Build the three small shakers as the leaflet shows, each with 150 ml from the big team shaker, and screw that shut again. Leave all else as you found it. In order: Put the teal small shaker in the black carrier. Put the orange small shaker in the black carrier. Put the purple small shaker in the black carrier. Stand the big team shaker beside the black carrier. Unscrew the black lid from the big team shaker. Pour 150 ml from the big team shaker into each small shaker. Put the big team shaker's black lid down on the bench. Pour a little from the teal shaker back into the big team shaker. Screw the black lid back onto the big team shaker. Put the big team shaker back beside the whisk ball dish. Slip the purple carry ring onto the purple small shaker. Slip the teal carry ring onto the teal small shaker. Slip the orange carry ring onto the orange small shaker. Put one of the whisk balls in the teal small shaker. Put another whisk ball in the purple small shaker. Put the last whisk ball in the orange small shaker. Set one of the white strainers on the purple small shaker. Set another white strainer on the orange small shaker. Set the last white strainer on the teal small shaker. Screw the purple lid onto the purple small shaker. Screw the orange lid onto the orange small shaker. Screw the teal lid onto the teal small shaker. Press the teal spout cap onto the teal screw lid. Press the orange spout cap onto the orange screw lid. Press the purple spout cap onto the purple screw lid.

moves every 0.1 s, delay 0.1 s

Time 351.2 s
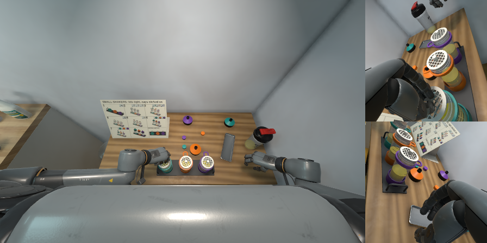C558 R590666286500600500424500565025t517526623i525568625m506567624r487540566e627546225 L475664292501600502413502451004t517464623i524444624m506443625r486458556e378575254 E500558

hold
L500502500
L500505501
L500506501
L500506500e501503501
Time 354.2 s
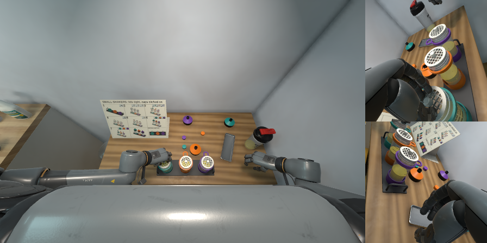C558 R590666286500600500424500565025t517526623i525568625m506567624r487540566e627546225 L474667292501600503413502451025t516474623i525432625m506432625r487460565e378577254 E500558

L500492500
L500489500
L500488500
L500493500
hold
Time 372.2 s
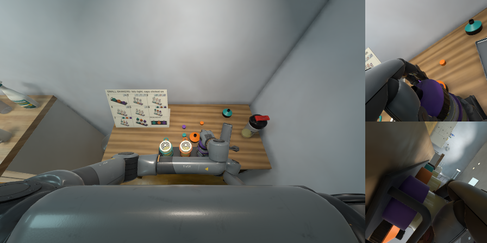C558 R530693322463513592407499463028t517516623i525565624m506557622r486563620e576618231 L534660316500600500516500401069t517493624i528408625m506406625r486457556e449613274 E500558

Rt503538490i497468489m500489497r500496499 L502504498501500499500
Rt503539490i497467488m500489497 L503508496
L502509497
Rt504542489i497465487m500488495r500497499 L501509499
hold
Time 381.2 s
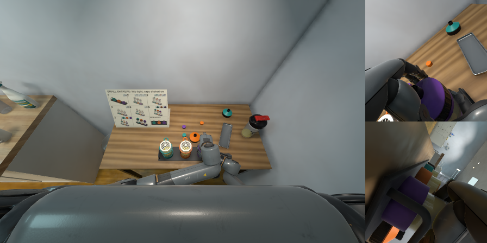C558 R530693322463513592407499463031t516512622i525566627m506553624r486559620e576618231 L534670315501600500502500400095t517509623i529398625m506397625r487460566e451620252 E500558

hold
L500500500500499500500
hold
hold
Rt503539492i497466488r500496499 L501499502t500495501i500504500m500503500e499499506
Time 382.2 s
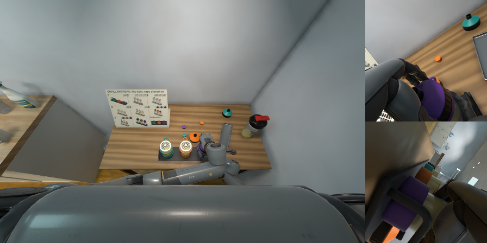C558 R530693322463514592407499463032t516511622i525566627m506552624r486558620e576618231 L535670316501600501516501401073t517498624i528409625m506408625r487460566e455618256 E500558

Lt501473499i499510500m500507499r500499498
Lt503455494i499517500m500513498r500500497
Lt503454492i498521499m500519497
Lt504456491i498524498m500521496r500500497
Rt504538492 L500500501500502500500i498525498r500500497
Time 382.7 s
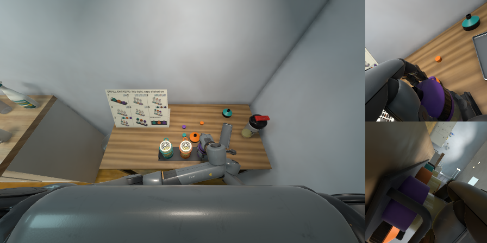C558 R530693322463514592407499463032t516511622i525566627m506552624r486558620e576618231 L535670316501600501516501401069t516495624i528409625m506409625r487460564e455619256 E500558

L500500501500512500500r500500497
L500500500501524500500r500500497
L500500500500536500500
L500500500500545500500r500499497e458493526
L499500500500549500500
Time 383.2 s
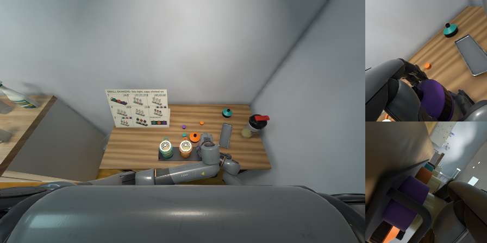C558 R530693323463514592407499463032t517511622i525566627m506552624r486558620e576618231 L535670316501600501483501401069t516496624i528410625m506410625r487460559e445618260 E500558

L499500501500549500500e462479540
L500500500500549500500r500499499
L499500500500549500500
L500500500499548500500
L500500501499546500500e504441564
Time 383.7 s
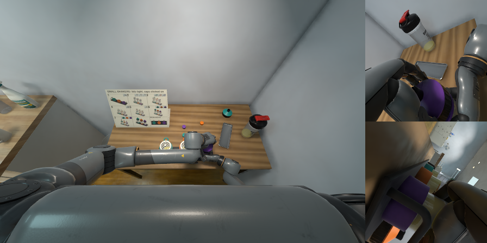C558 R530693322463514592407499463032t518511622i525566627m506552624r486558620e576618231 L535670315501600502411501454069t516496624i528410625m506410625r487458557e427606282 E500558

L499499501499540500500
L498499502499534501500e522449541
L499499502499531501500e524468524
L499500501500532501500
Rt501539492i497465487m500491496 L499499501500535501500
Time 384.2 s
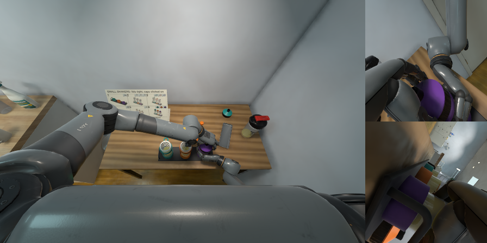C558 R530693322463514592407499463032t518511622i525566627m506552623r486557620e575618231 L535671315501600501403501524069t517495624i528410625m506410624r487458557e434581306 E500558

L499499501500537501500
L500499501500542501500
L500499501500547501500
L501499500500549501500
L501499500500549502500
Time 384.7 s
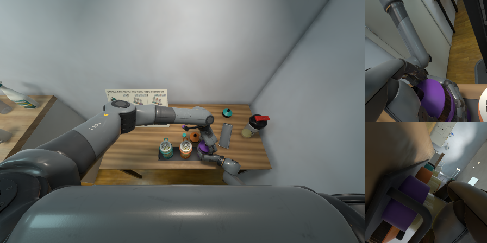C558 R530693322463514592407499463031t517511622i525565627m506552624r486558620e576618231 L535671316502600501445500584069t517495624i528410625m506410624r487458557e452582306 E500558

L501499500500542502500
L501499500501532501500
L500498500501518501500
hold
hold
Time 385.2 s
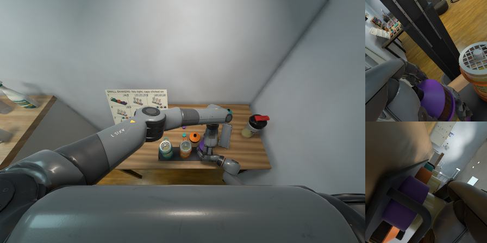C558 R530693322463513592407498463031t517511622i525565627m506552624r486558620e575618232 L534671316501600501508499600069t517495624i528410625m506410624r487458557e474581299 E500558

hold
L500499500500501500500
Lt502475498i499513500m500512499
Lt500498500i500501500m500501500
Lt500501500i500499500m500499500
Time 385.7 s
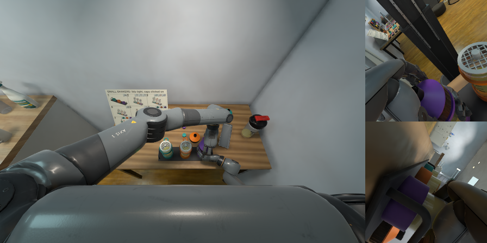C558 R530693322463514592407499463031t517511622i525565627m506552624r486558620e576618231 L534671316501600501510499600069t517496624i528410625m506410624r487458557e475581299 E500558

L501499500t500501500i500499500m500499500
Lt500501500i500499500m500499500
Lt500502500i500498500m500498500
L500500499t500508500i501493500m500492500r500501503
Lt500511499i501491500m500488500r500501505
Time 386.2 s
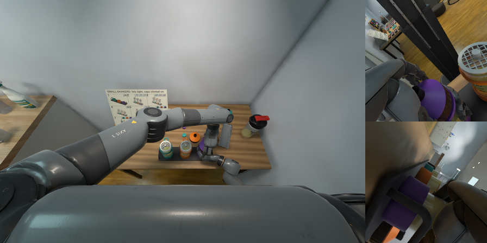C558 R530694322463514592407499463031t517511622i525565627m506552624r486558620e576618231 L535671316501600501510499600076t517499624i528407624m506407625r487458557e475581299 E500558

Rt503538492i497467488r500496498 Li500495501m500491500r500501505
L500500500t500504500i500497500m500498500r500501506
Lm500501500r500501505
hold
Lr500500502
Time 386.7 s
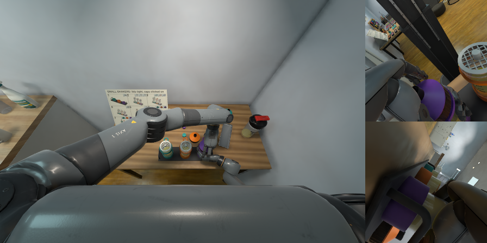C558 R530694322463514592407499463031t517511622i525566627m506552624r486557619e576618231 L535671316501600501510499600096t516510623i529398625m506397625r487460565e475581299 E500558

hold
hold
L501500499t500499500
L501500499500491500500e490498507
L500500499500472500500
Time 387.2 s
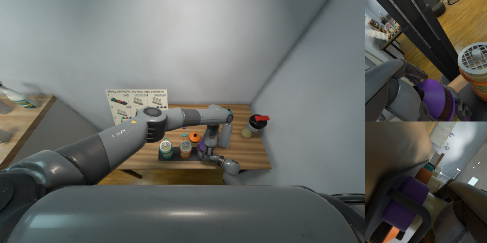C558 R530694322463514592407499463031t517511622i525566627m506552624r486557619e576618231 L535671316501600501510499600096t516509623i529397625m506397625r487460567e475581299 E500558

L499500501500458500500
L498500501500454499500e446501514
L499500500499453499500
L500500499499452499500e451497507
Rr500498499 L501501499500455499500
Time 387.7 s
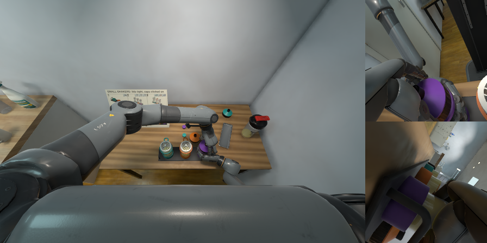C558 R530694322463514592407499463031t517511622i525566627m506552624r486557619e576618231 L535671316500600502442499582095t517509623i529397625m506397625r487460567e452581306 E500558

L500500499500461499500
L500500499500466499500e474498499
L500500499500468498500e473514489
L501500498500467498500
L501500497500467499500
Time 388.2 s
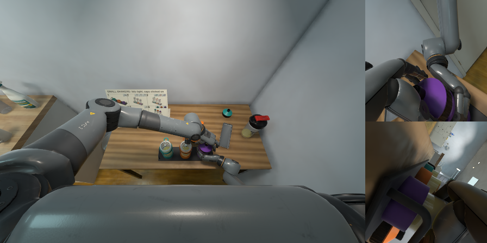C558 R530693322463514592407499463031t517511622i525566627m506552624r486558619e576618231 L534671316500600501403499523095t517509623i529397625m506397625r487460567e435581306 E500558

L501500498500468499500
L500500500501471499500
L500500501501480499500
hold
L501501500500498500500
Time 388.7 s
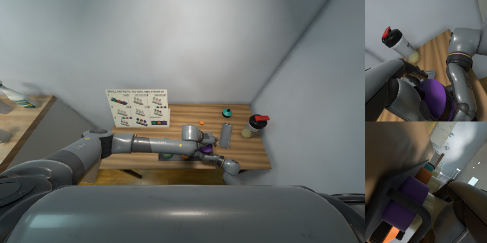C558 R530693322463513592407499463031t517511622i525566627m506552624r486558619e576618232 L535671316501600501404501471095t517509623i529397625m506397625r487460567e426600289 E500558

L500501500
Li500502500
L500499499t500494501i499507500m500506500
L500498497t500489501i499512500m500512500
Li499511500m500512500
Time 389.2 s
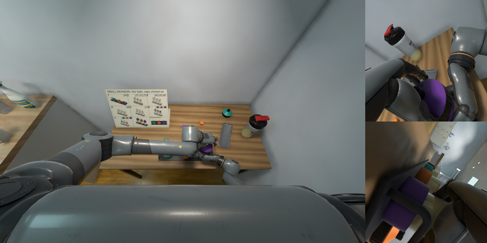C558 R530693322463513592407499463031t517511622i525566627m506552624r486558619e576618231 L535671315501600501405501469091t517508623i528401625m506399625r487460567e426601288 E500558

Li499511500m500512500
Lt500498501i500504501m500503500
Lt501482502i499512501m500510499r500500497
Lt502463500i499518500m500517498
Lt502460498i499520499m500518497r500500497
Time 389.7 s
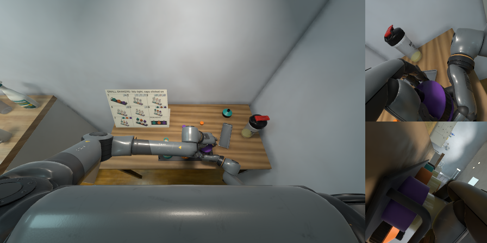C558 R530693322463513592407499463031t516511622i525566627m506552624r486558619e576618231 L535670315501600501405501469073t516500625i527411625m506410625r487460566e426601288 E500558

Rt504538492m500490495r500499500 L500500500t502460497i498523498m500521496r500500497
Lr500500497
Lt503465498i498521499m500519497
L501499499t501484501i499509500m500509499r500500501
L502497499t501500500i500499500m500499500
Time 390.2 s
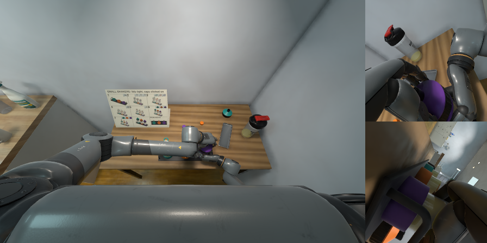C558 R530693322463513592407499463031t516511622i525566627m506552624r486558620e576618231 L535670315501600501405501469070t515497626i527410625m506410625r487460561e426601288 E500558

L502497500t500501500i500499500
Lt500501500i500498500m500498500
Lt500501500i500498500m500498500
Lt500502500i500496500m500496500
Lt501508498i501491500m500490500r500500502
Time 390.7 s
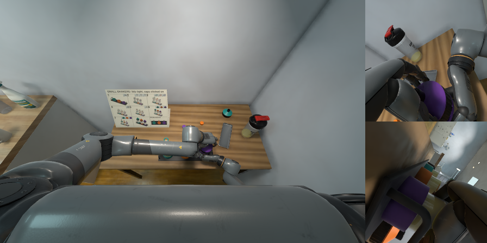C558 R530693322463513592407499463031t517511622i525566627m506552624r486558620e576618231 L535670315501600501405501469077t515501625i528408625m506407625r487460563e426601288 E500558

Lt502511497r500500503
Lt501506499i500497500m500501500r500500504
Lt501496500i499509500m500511500
Lt500487501i499510500m500511500
Lt500486500i499508499m500511500
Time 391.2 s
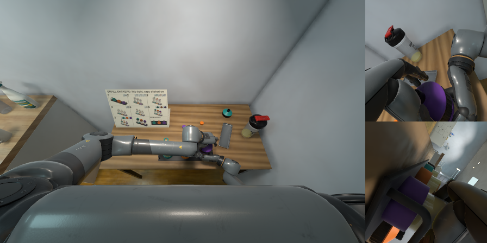C558 R530693322463513592407499463031t517511622i525566627m506552624r486558620e576618231 L535670315501600501405501469088t517508623i528402626m506404625r487460566e426600288 E500558

Lt500489500i499508499m500505500
Lt500492501i500501500m500505499r500500499
Lt501475500i499509501m500513498r500500497
Lt502458496i499517500m500521496
Lt502457494i499519500m500522496r500500497
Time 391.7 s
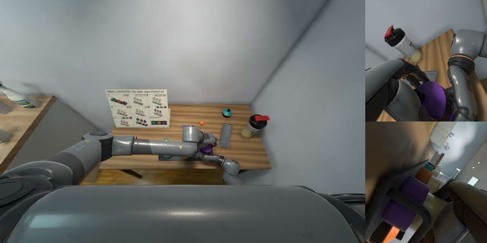C558 R530693322463513592407499463031t517511622i525566627m506552624r486558620e576618231 L535670315501600501405501469071t517498624i527410625m506410625r487460566e426601288 E500558

Lt503456492i498521498m500524495r500500497
Lr500500497
Lm500525495r500500497
Lr500500497
hold
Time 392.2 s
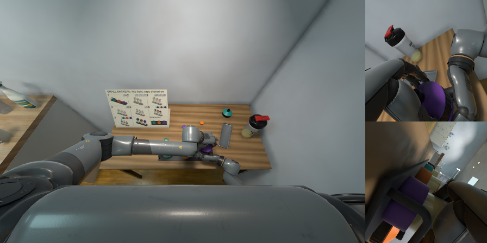C558 R530693322463513592407499463031t517511622i525566627m506552624r486558620e576618231 L535670315501600501405501469069t517497624i527411625m506410624r487460561e426601288 E500558

L501500499501509500500r500499498
L501500499501520500500
L500500501500526500500
L500500501499527500500i499520499m500524495r500499499
L501499501499525500500
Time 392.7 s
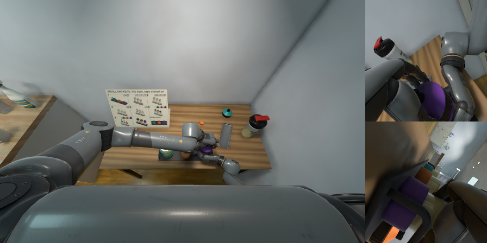C558 R530693322463513592407499463031t517511622i525566627m506552624r486558620e576618232 L535670314501600502400501493069t517497624i527412625m506411624r487459558e428592297 E500558

L501499500500521500500
L501499500500519500500
L501499500500519500500
L501499500500519500500
L501499499500520500500
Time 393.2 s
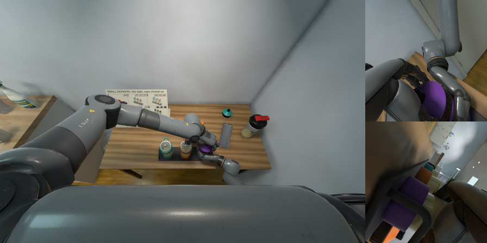C558 R530693322463513592407498463031t517511622i525566627m506552624r486558620e576618231 L535670315501600502405500532069t518497624i527411625m506411624r487458557e438577309 E500558

L501499499499520500500
L501499499499520500500
L501499498500520500500
L501499498500520500500t498456493r500499499
L501499498499516500500
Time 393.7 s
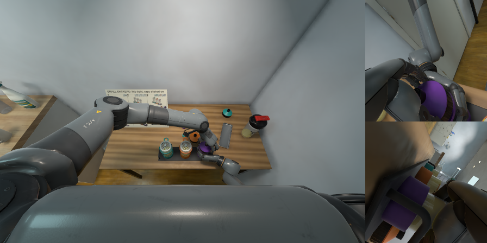C558 R530693322464514592407499464031t517511622i525566627m506552624r486558620e576618231 L535670315501600502422499562069t521497624i527411625m506411624r487458557e444579308 E500558

L500499498499512500500t494456492i499520499m500522496
R500500500500499500500 L500500500500497500500
Lt490456492i499520499
hold
hold
